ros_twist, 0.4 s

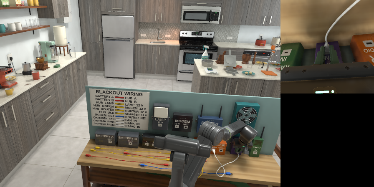R 584 -482 52, 42 0 -91, 0 100 0, 12. Base. Camera -677 56 983, 91 11 -40, 13 -99 2

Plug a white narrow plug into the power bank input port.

twist: {linear: {x: 0.001, y: -0.001, z: 0.000}, angular: {x: 0.00, y: 0.00, z: 0.00}}
gripper: {position: 0.000}
cmd_vel: {linear: {x: 0.000, y: 0.000}, angular: {z: 0.000}}
